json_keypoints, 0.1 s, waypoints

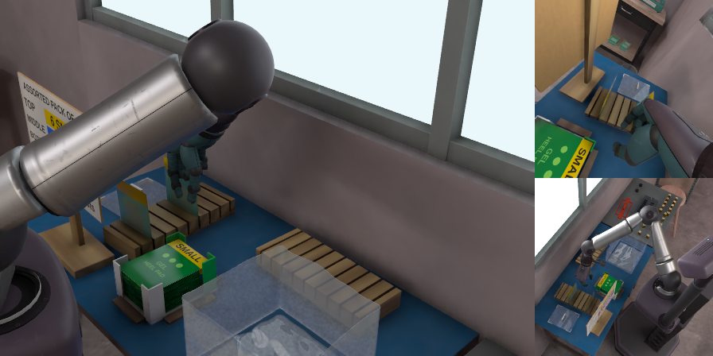R 416 245 126, -13 -22 -97, -17 97 -19, 15, tips 15 25 124, 15 68 126, 6 44 74, -10 40 66, -22 39 59. Base. Camera 51 -711 707, 43 77 -48, 87 -49 1
{"arm": {"points": [432.1, 271.0, 242.4, 419.2, 227.9, 129.7, 413.3, 262.2, 122.9], "thumb": [15.3, 25.3, 124.0], "index": [15.3, 67.8, 125.5], "middle": [6.4, 43.6, 74.1], "ring": [-10.2, 40.4, 66.1], "little": [-21.7, 38.7, 59.2]}, "base": [0.0, 0.0, 0.000]}

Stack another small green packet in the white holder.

{"arm": {"points": [431.7, 290.2, 251.0, 431.1, 251.6, 136.0, 413.5, 281.8, 131.3], "thumb": [15.3, 25.4, 124.0], "index": [15.3, 67.5, 125.5], "middle": [6.3, 43.3, 74.0], "ring": [-10.2, 40.4, 65.4], "little": [-21.5, 38.7, 59.4]}, "base": [-0.6, -0.5, 0.000]}
